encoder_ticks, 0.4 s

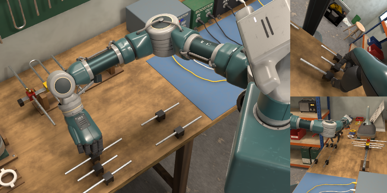R joints 78 30 -89 77 117 -88 -100, 494 -48 69, 1 0 -100, -82 58 0, 18, tips 15 24 125, 15 70 126, 7 44 74, -10 40 66, -22 39 59. Torso joints 619. Base. Camera 145 559 1086, 19 -63 -76, -96 -30 0
2931,2388,1034,2930,3380,1051,911,18,15,24,125,15,70,126,7,44,74,-10,40,66,-22,39,59,619,0,0,2048

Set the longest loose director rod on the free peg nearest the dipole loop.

2930,2386,1027,2926,3381,1054,902,18,15,24,125,15,70,126,7,44,74,-10,40,66,-21,39,59,619,0,0,2048
